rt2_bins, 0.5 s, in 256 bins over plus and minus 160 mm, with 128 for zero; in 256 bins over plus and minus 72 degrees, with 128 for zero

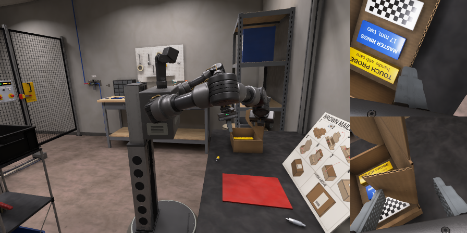R 612 -110 165, 28 71 -65, 93 -37 0, 74. L 468 40 87, 22 -15 -96, -97 -9 -21, 0. Base. Camera 281 -1149 476, -13 96 -24, 99 13 -5

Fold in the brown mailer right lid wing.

0 125 144 128 128 128 139 193 128 128 128 128 128 128 255 128 128 128
